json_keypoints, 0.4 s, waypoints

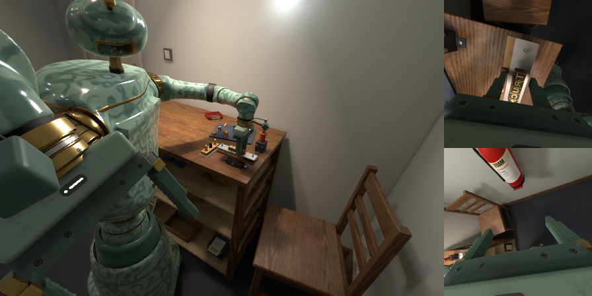R 327 -453 327, 58 -4 -81, -44 -85 -27, 110. L 482 192 84, -1 0 -100, -49 -87 0, 49. Base. Camera 390 -574 532, 1 86 -50, 100 3 6
{"right": {"points": [257.9, -448.7, 425.1, 356.1, -397.9, 345.1, 298.5, -508.9, 309.6]}, "left": {"points": [483.5, 191.8, 204.0, 465.7, 161.8, 84.1, 499.2, 221.8, 83.8]}, "base": [0.0, 0.0, 0.000]}

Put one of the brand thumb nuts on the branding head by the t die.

{"right": {"points": [257.7, -448.7, 425.2, 355.9, -397.9, 345.3, 298.4, -508.9, 309.7]}, "left": {"points": [464.1, 215.6, 242.5, 464.9, 183.3, 121.9, 494.4, 245.3, 125.1]}}
